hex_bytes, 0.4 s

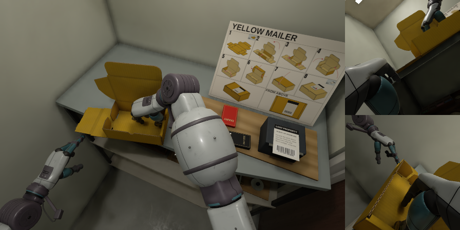R -99 579 390, 1 98 18, -99 -2 17, 24, tips 21 27 153, 22 88 155, 9 55 93. L -383 670 305, 19 67 72, -18 74 -65, 76, tips 22 8 153, 22 -123 155, 8 -54 93. Base. Camera 1463, -1 81 59, 100 1 0

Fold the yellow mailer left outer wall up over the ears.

800800800800800800CAA8008008008008008008008008007FF52C6FE77686D7E76408017E580080181E801800800800800800800
